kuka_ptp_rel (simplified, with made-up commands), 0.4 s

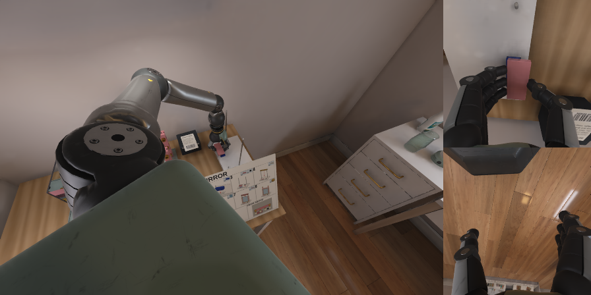R joints 10 25 -115 39 -2 -18 111, 92 -351 487, 0 -12 -99, 100 4 -1, 126, tips 0 -79 143, 23 77 145, 0 78 144, -23 78 145. L joints 64 63 -101 74 -51 -2 81, 475 504 833, 4 -1 -100, -94 35 -4, 31, tips 0 25 144, 23 -24 146, 0 -24 146, -23 -24 146. Torso joints 884. Base. Head 49 53. Camera 101 57 1602, 40 45 -80, 75 -66 0

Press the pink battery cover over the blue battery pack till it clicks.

R: PTP_REL {A1 -0.04, A2 0.02, A3 -0.02, A4 0.04, A5 0.10, A6 -0.06, A7 0.00}
L: PTP_REL {A1 -2.09, A2 -2.76, A3 -0.05, A4 -4.00, A5 2.64, A6 0.75, A7 -1.19}
L: GRIP(16.4)
